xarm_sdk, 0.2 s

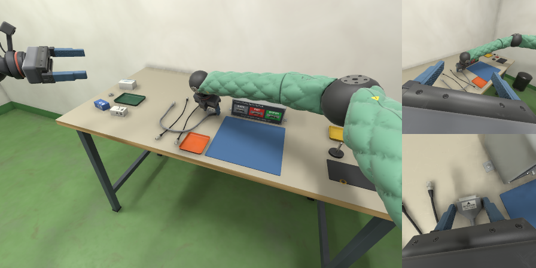R 986 147 17, 46 -18 -87, -36 -93 0, 63. L 641 474 332, 59 -80 -10, -80 -56 -21, 110. Camera 147 24 527, 77 16 -61, 21 -98 0
right.set_servo_cartesian([986.2, 146.9, 16.8, -179.9, -29.6, -21.4])
right.set_gripper_position(489)
left.set_servo_cartesian([640.7, 473.6, 332.5, -116.0, -76.5, -118.4])
left.set_gripper_position(850)

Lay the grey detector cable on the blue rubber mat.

right.set_servo_cartesian([986.4, 146.7, 17.1, -179.9, -29.6, -21.4])
right.set_gripper_position(180)
left.set_servo_cartesian([641.1, 473.7, 332.2, -116.0, -76.4, -118.4])
